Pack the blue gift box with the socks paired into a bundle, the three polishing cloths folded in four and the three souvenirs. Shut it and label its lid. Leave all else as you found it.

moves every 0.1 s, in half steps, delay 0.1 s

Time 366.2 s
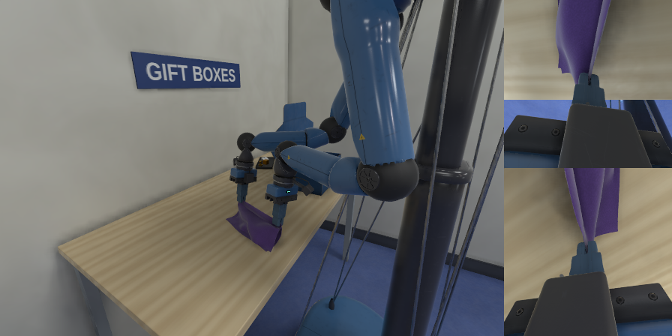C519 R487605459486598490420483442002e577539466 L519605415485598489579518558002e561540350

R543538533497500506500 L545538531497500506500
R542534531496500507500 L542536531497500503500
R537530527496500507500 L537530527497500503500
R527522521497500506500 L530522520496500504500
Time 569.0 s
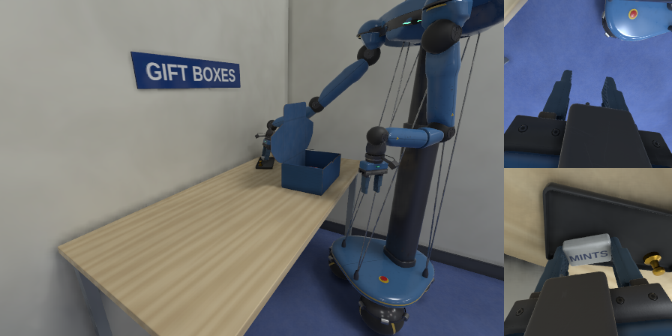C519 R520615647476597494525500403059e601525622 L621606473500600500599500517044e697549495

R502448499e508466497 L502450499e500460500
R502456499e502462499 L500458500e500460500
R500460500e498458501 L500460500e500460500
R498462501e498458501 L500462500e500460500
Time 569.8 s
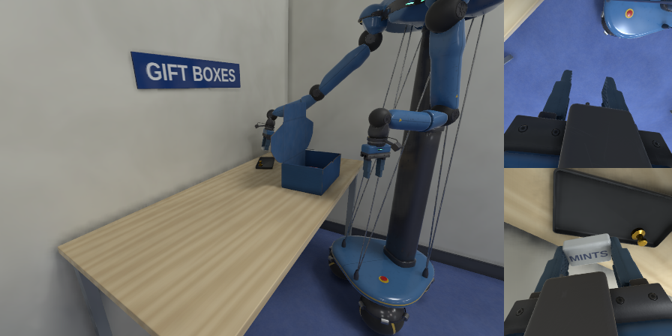C519 R520598647476597494525500403059e601507622 L621589473500600500599500517044e697532495

R500500500
hold
hold
R520490508503492497500
R544480516506482494500
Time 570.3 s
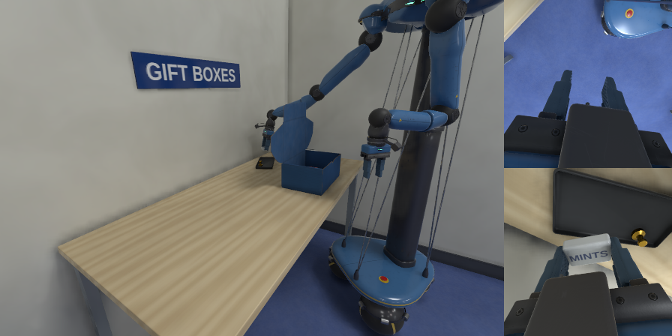C519 R520598647476597494525500403059e601507622 L621589473500600500599500517044e698532495

R561474523508478493500
R566472525508476493500
R572470530507476491500
R575468531507476491500
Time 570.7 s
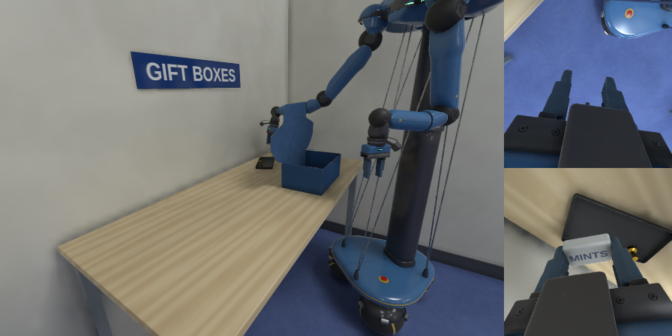C519 R532593652481598496540504408059e612517619 L621589473500600500599500517044e698532495

R576468530507476491500
R577468526507476491500
R578468521507478491500
R578468517507478491500
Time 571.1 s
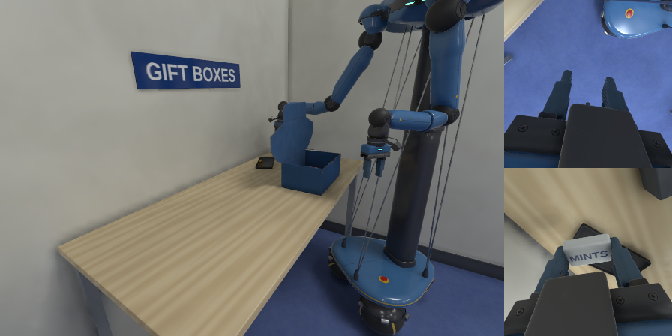C519 R548586658488599499556506417059e624524617 L621589473500600500599500517044e698532495

R575470507508476493500
R571474498508476493500
R573476485506478492500
R578476474504482492500
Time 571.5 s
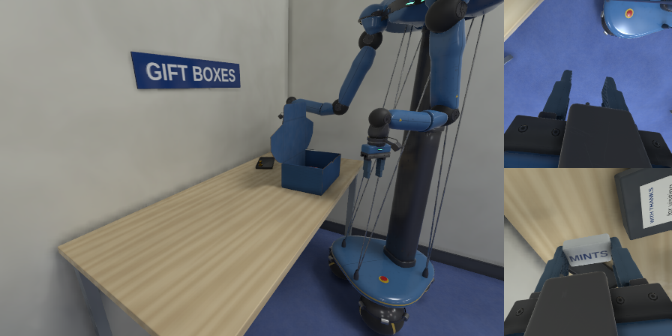C519 R565579659493600503570508429059e635529613 L621589473500600500599500517044e698532495

R586476467504484492500
R592476461504484492500
R593478458502484493500
R591480457502484493500
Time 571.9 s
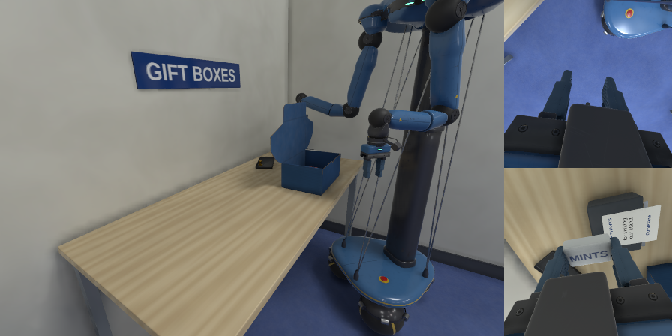C519 R583574653497600506579506438059e648533604 L621589473500600500599500517044e697532495

R583484460502484493500
R572486464502484493500
R549488457504486494500
R523490445507486495500
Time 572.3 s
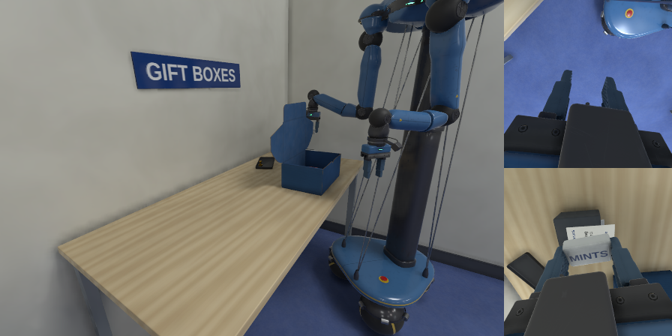C519 R601570644501600508586503449059e662535594 L621589473500600500599500517044e698532495

R508494432509486497500
R500496423508486499500
R506496426504484499500
R516498433500480500500
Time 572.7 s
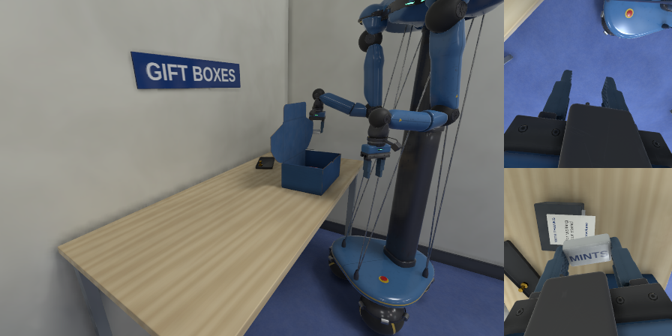C519 R604568629502599515591504458059e673534590 L621589473500600500599500517044e698532495

R522500437498478501500
R524500441498478501500
R518500438496474499500
R515502433494470500500
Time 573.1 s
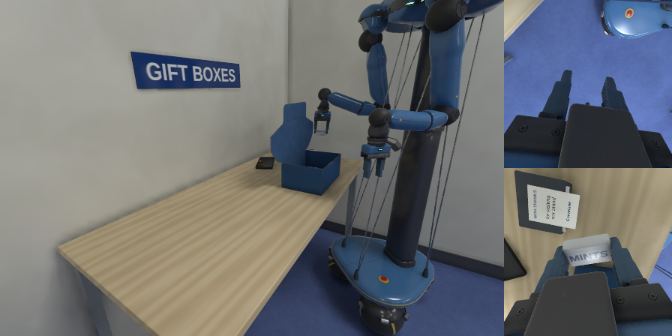C519 R608568617500599515596504471059e684531590 L621589473500600500599500517044e697532495

R509502431494468500500
R507504430491468499500
R504504428490466497500
R506506428490464497500
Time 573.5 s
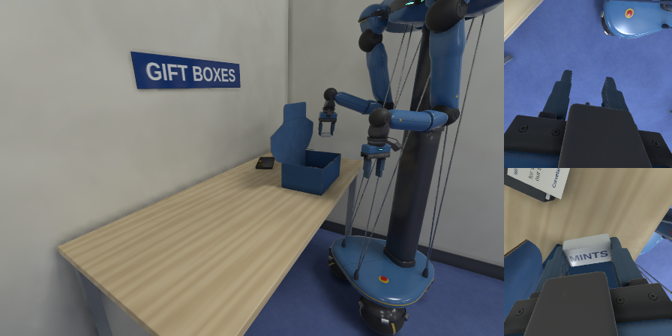C519 R611569600497599511600503497059e690530596 L621589473500600500599500517044e698532495

R504508427490464497500
R502508427490464497500
R495510432490464497500
R487512434490464497500
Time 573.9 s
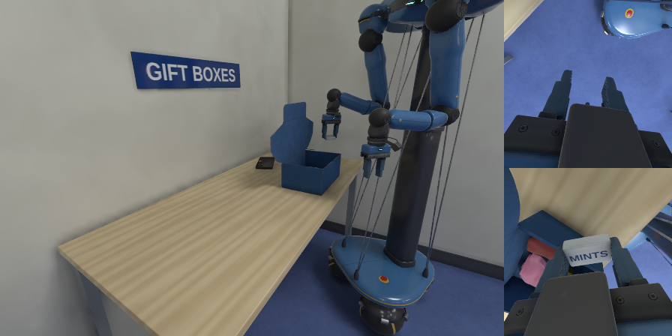C519 R612570585497600504597502524059e688530603 L621589473500600500599500517044e698532495

R479512435492464496500
R472512438495466498500
R465512436495466498500
R463512432495466498500
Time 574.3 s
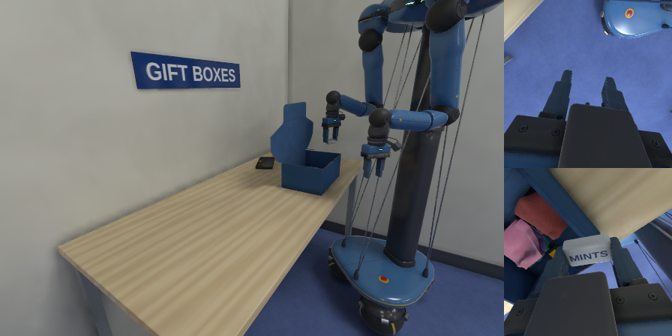C519 R608573571499600499587501549059e679532604 L621589473500600500599500517044e698532495

R467514435495466498500
R469518443493466498500
R478520457493466498500
R486522471495466498500
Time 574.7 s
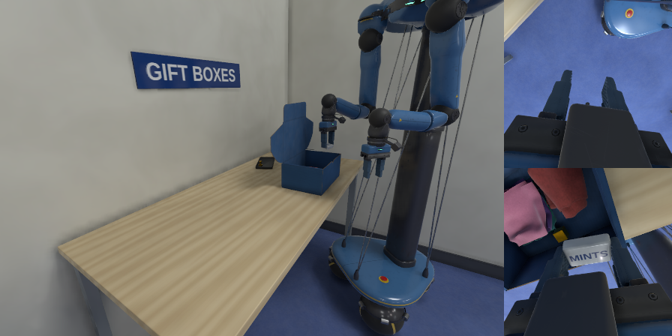C519 R600577557502600495572502570059e666534599 L621589473500600500599500517044e698532495

R494532483494476494500
R502540493495490491500
R504530499
R500510500499500498500
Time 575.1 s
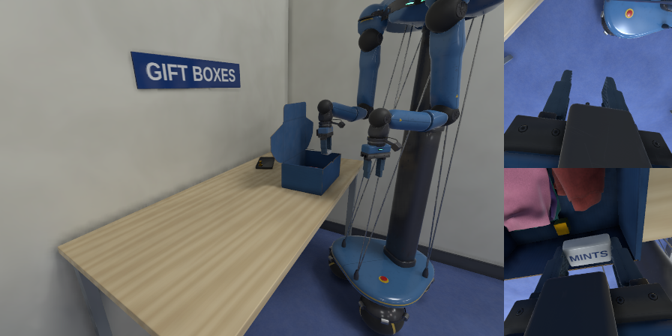C519 R598584552508599492558502581059e663535597 L621589473500600500599500517044e698532495

R501500502
hold
hold
hold
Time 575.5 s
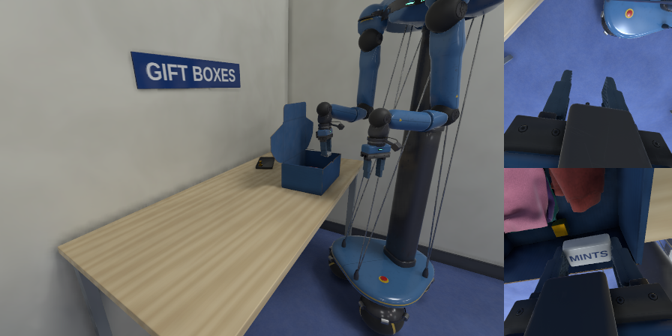C519 R598585553508599492558502581059e663535597 L621589473500600500599500517044e698532495

R504530499499498496500
R505560496497496491500
R505566496494496489500
R504560499495496491500
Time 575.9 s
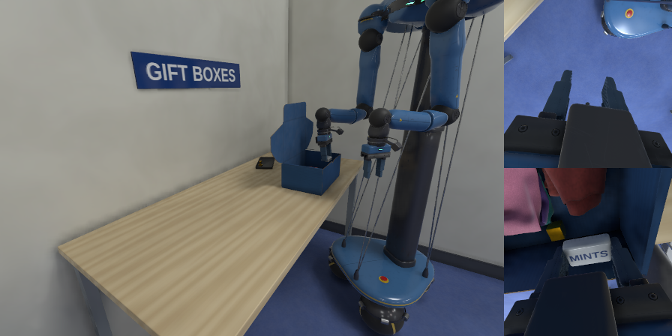C519 R599594552513599490557501582059e662535596 L621589473500600500599500517044e698532495

R504556499497498492500
R505550496499500496500
R505546496497500499500
R504542499497500499500
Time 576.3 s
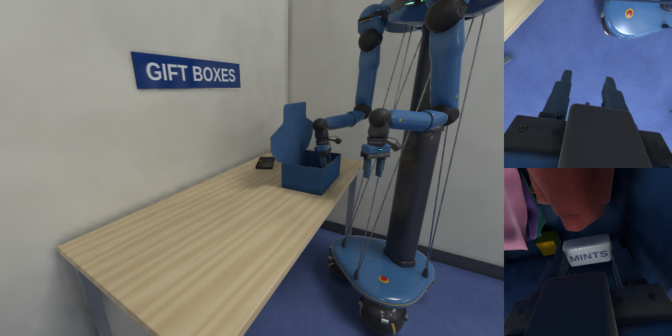C519 R600606551518598488556500583059e659535595 L621589473500600500599500517044e698532495

R502538499497500497500
R502532499
R502524499
R502518499
